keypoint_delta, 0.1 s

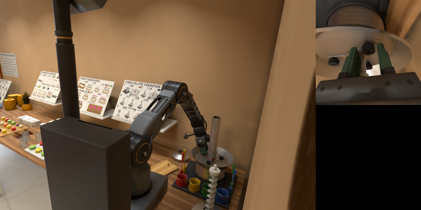R 303 579 1030, 29 95 -10, 34 -1 94, 35. Base. Camera 727, 1 28 96, 100 -4 0

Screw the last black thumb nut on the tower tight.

R501509501500499499500499499 B500500500
